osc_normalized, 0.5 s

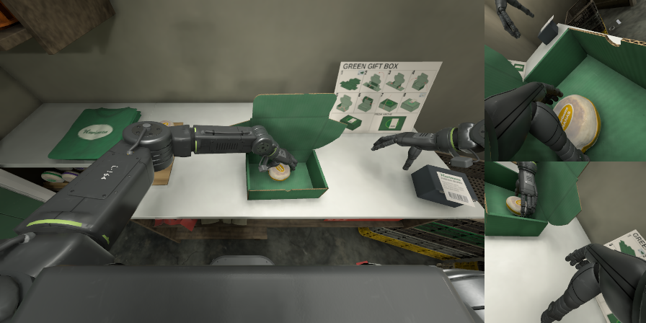R 436 -481 978, 0 0 -100, 80 60 0, 81, tips 13 -10 103, 18 89 104, 4 89 105, -10 90 103, -23 85 87. L 469 -150 854, 7 1 -100, -6 100 0, 81, tips 13 17 100, 18 -95 101, 3 -96 101, -10 -97 99, -23 -90 84. Base. Head 0 55. Camera 126 -3 1400, 57 0 -82, 0 -100 0

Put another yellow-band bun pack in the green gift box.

[0.000, 0.000, 0.000, 0.000, 0.000, 0.000, -0.99, 0.000, 0.000, 0.000, 0.000, 0.000, 0.000, 0.000, 0.000, 0.000, 0.000, 0.000, 0.000, 0.000, 0.000, 0.000, -0.155, 0.190, 0.438, -0.014, 0.008, 0.247, -1.00, 0.000, 0.000, 0.000, 0.000, 0.000, 0.000, 0.000, 0.000, 0.000, 0.000, 0.000, 0.000, 0.000, 0.000, 0.000, 0.000, 0.000, 0.000, 0.000, 0.000]
